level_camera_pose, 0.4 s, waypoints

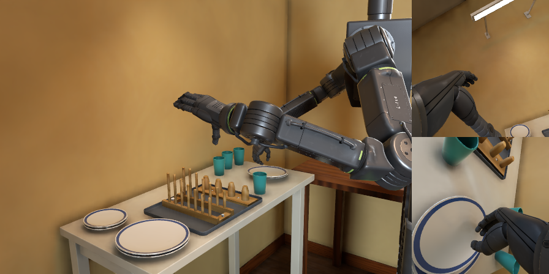R 250 507 1657, 28 85 45, -90 40 -19, 18, tips 12 24 104, 18 55 105, 3 55 105, -10 56 102, -23 57 92. L -22 166 870, -43 58 69, 59 76 -27, 81, tips 13 20 98, 18 -99 98, 4 -100 100, -11 -100 96, -24 -97 79. Base. Camera 1386, -1 23 97, 100 3 0
R563627664528585545410540481018t500500500i500500500m500500500r500500500l500500500 L495542467457558569559576473081t500500500i500500500m500500500r500500500l500500500 B500500500

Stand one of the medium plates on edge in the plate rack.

R553628646540570559453571448018m500500501 L495542467457558570559576473081r500499500l500499499
